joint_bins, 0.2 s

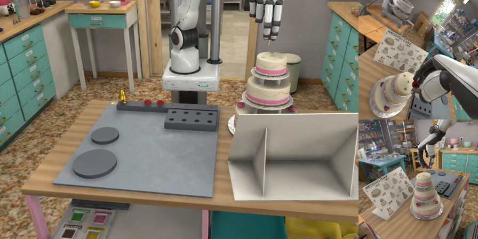R joints -42 13 70 -54 88 27, 578 353 371, -1 -1 -100, 99 -13 0, 23, tips 22 45 176, 34 89 178, 9 89 178, -14 61 79, -31 59 72. Torso joints 460. Base. Camera 1763 181 694, -86 -11 -50, -12 99 -2

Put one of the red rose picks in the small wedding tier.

128 150 98 125 137 120 16 128 128 128 128 128 128 128 128 128 128 128 128 128 128 128 128 128 128 128
